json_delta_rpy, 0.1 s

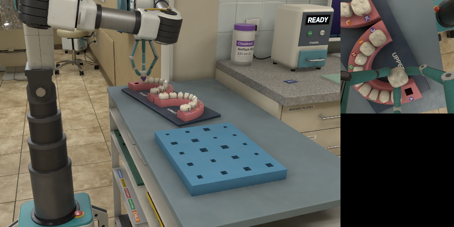R 428 152 114, -1 0 -100, -73 69 0, 30, tips 0 -20 199, 19 12 199, -20 11 199. Base. Camera 66 -1328 527, 29 88 -37, 95 -31 2

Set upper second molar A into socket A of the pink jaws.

{"arm": {"position": {"x": -2.8, "y": 17.3, "z": -4.1}, "rotation": {"roll": 0.0, "pitch": -0.1, "yaw": -2.1}, "grip": 0.09}}
